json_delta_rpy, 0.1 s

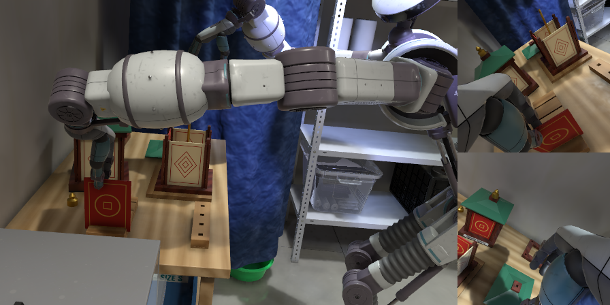R 731 44 1130, 0 0 -100, 95 32 -1, 55, tips 21 20 153, 30 96 155, 6 96 155. L 762 649 956, 0 0 -100, -32 95 0, 0, tips 22 -47 153, 30 -66 154, 6 -66 154. Base. Camera 232 1475 1410, 25 -90 -35, -95 -30 10

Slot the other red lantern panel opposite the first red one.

{"left": {"position": {"x": -4.0, "y": -12.0, "z": 11.2}}}
